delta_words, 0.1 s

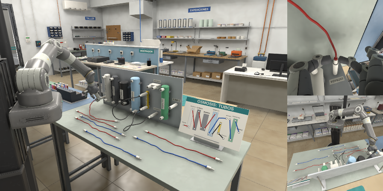R -442 580 1662, 1 91 40, -72 -27 63, 19, tips 0 -23 158, 30 99 174, 0 19 161, -30 99 174. Base. Camera 670, 0 31 95, 100 1 0

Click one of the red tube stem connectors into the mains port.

R left 12 up 18 near 51 cw 3 tipleft 3 open 5t500498500i500518489m500503499r500520486
